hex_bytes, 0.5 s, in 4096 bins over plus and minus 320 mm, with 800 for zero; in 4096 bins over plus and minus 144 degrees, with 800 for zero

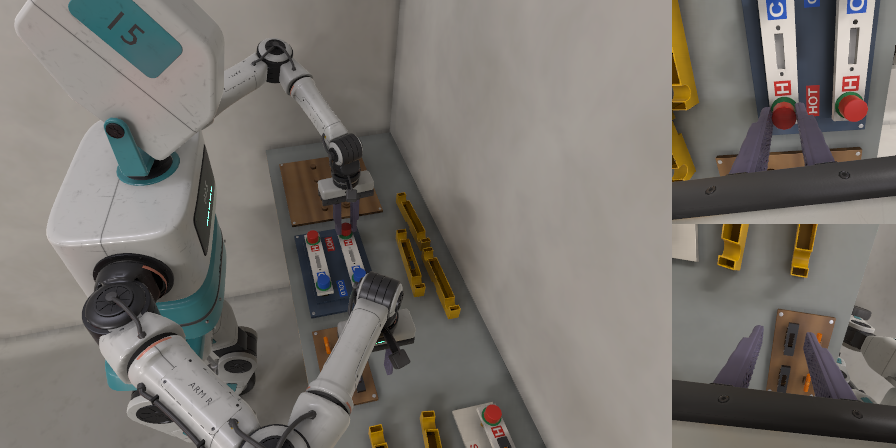R 59 883 434, 0 100 0, -98 0 -22, 53. L 12 926 858, 0 100 0, -96 0 -28, 30. Base. Camera 991, -1 73 68, 100 2 0

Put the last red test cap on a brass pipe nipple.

80080080080080080095D8007FF816801801900FF6800800800
